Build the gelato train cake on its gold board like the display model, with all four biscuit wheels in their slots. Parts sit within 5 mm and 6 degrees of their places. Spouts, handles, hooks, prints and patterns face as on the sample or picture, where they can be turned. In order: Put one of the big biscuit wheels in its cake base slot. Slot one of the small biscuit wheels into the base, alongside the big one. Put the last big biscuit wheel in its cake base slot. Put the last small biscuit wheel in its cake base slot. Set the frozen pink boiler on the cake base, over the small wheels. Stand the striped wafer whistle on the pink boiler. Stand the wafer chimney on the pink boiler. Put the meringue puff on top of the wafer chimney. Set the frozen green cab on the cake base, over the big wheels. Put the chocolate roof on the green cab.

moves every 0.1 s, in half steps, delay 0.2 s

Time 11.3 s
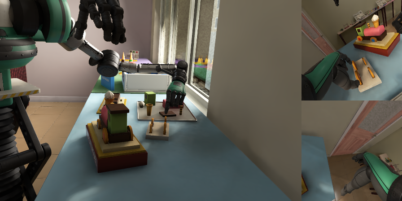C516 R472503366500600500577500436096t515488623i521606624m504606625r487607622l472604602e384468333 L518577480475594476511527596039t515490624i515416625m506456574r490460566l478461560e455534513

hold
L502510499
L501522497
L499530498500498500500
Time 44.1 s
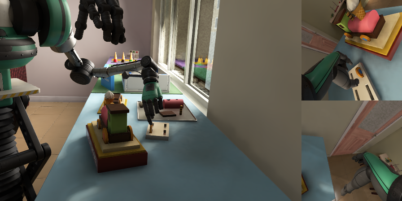C516 R472503366500600500577500436096t515488623i521606624m504606625r487607622l472604602e384468333 L502582464519598498511500599034t515487624i515420626m506456575r490460566l478461560e423546520

L500528500
L500524500
L500514500
hold
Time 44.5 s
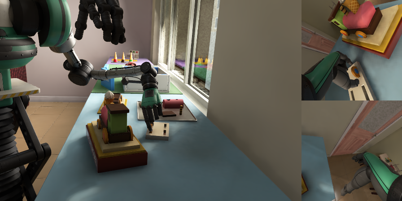C516 R472503366500600500577500436096t515488623i521606624m504606625r487607622l472604602e384468333 L502587464520598498510500599034t515487624i515420625m506456575r490460566l478461560e422547519

hold
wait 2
Lt500497500i500503500
Lt500491500i500508500
Lt500495500i500506500
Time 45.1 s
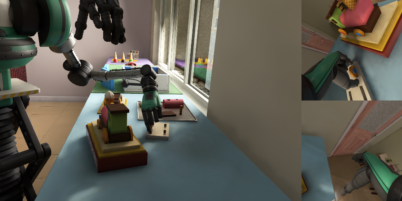C516 R472503366500600500577500436096t515488623i521606624m504606625r487607622l472604602e384468333 L502589464520598498510500599032t515486624i515421626m506456575r490460566l478461560e422547519

Lt500495499i500505499m500500498r500500499l500500499
Lt500499500i500502500m500500499r499500500l501500500
Lt500497500i500505500
Lt500498500i500503500
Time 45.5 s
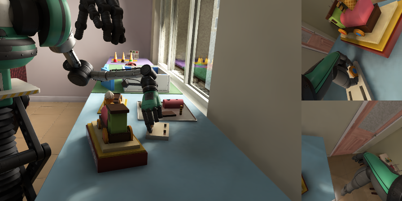C516 R472503366500600500577500436096t515488623i521606624m504606625r487607622l472604602e384468333 L502589464520598498510500599025t515481624i515426625m506456573r490460566l479461560e422547519

Lt501494499i501507499m500500498r500500497l500500498
L498498501t501492499i501507499m500500497
L498484501t501490498i501509498m500500497l501500497
L499466503t500491499m500500497r500500497l501499497
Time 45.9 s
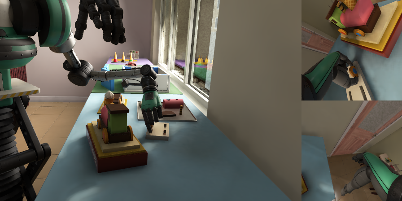C516 R472503366500600500577500436096t515488623i521606624m504606625r487607622l472604602e384468333 L502588464520598498510500599023t515480624i515428625m506456571r490460564l479461558e422547519

L492450513m500500497
L481444530m500500497r500500497l500500498
L466448554500498500500m500500497r500500497l500500498
L456458575500496500500
